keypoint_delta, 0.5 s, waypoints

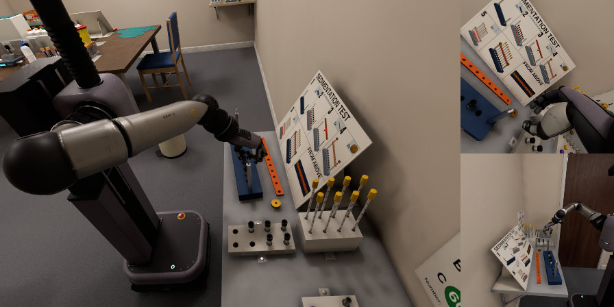R 14 440 452, 0 100 0, 100 0 1, 21, tips 13 22 104, 20 57 106, 6 56 105, -9 34 55. Base. Camera 1437, -6 67 74, 100 9 0

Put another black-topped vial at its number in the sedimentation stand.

R491605388495499498504499499t500500500i500500500m500500500r500500500 B500500500
